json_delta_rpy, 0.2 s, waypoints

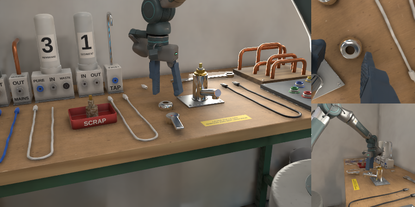R 508 309 60, 2 3 -100, 62 78 4, 62. Camera -399 479 360, 92 -16 -35, -19 -98 -3

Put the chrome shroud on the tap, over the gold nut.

{"arm": {"position": {"x": -0.2, "y": -0.8, "z": -0.5}, "rotation": {"roll": 0.2, "pitch": 0.0, "yaw": -0.2}}}
